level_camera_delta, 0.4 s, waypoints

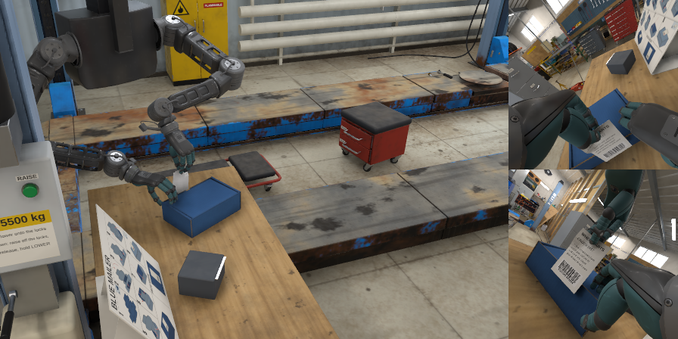R -304 988 1464, 45 88 -15, 83 -48 -28, 51, tips 14 14 125, 21 80 125, 4 80 125, -13 80 122. L -252 890 1510, 1 100 2, -76 -1 65, 0, tips 15 -39 124, 21 -49 125, 4 -50 125, -13 -47 122. Base. Camera 1879, 0 51 86, 100 -1 0

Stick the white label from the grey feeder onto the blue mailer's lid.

R500502500500500501501t500501500i500499500m500499500r500500500 L516461485513500517501t502488496i499508497m500505498r500500500 B500500500
